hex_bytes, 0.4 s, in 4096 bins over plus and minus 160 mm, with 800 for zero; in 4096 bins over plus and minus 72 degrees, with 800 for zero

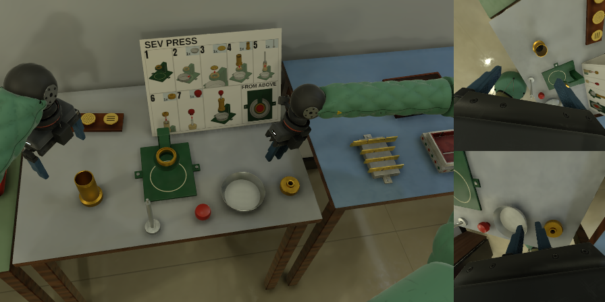R 194 975 660, -26 95 -14, 84 30 45, 24. L -314 788 519, 0 100 -1, 47 0 88, 110. Camera 1085, 5 82 56, 100 -6 0

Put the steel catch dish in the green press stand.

6EE768A44854807812C78805800807800800800000
